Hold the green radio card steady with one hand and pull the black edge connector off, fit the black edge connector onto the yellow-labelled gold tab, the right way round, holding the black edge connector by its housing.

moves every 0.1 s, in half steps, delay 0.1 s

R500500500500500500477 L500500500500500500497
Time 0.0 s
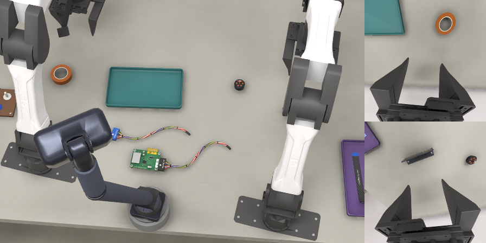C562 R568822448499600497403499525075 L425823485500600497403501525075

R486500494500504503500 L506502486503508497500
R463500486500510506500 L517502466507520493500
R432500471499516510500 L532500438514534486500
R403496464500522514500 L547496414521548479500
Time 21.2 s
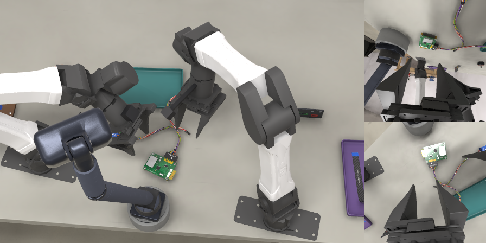C562 R498825413489592462413509549050 L465830408557575466543508590063

hold
hold
hold
hold
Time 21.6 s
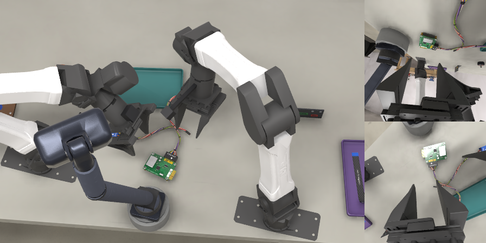C562 R498825413489592462413509549050 L465830408557575466543508590063

done
